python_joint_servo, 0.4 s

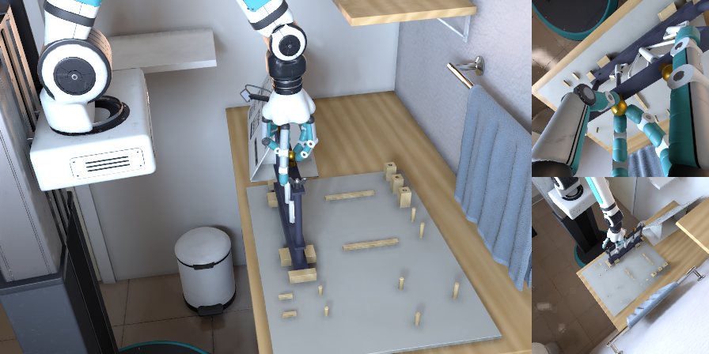R joints 0 17 133 1 28 5, 441 6 1010, 2 1 -100, 99 -10 2, 16, tips 0 -16 145, 96 -31 143, 8 12 145, -10 14 145, -89 -29 145. Torso joints 801. Camera 199 -989 1635, 15 82 -55, 97 -22 -6
arm.servo_j([-0.004, 0.297, 2.327, 0.025, 0.497, 0.083])
arm.gripper.move(0.016)
arm.move_thumb(0.000, -0.016, 0.145)
arm.move_index(0.096, -0.031, 0.143)
arm.move_middle(0.008, 0.012, 0.145)
arm.move_ring(-0.010, 0.014, 0.145)
arm.move_little(-0.089, -0.029, 0.145)
torso.move(0.801)

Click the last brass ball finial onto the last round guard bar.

arm.servo_j([-0.003, 0.296, 2.328, 0.025, 0.496, 0.082])
arm.gripper.move(0.021)
arm.move_thumb(0.000, -0.020, 0.144)
arm.move_index(0.098, -0.031, 0.142)
arm.move_middle(0.010, 0.015, 0.144)
arm.move_ring(-0.012, 0.017, 0.145)
arm.move_little(-0.091, -0.029, 0.144)
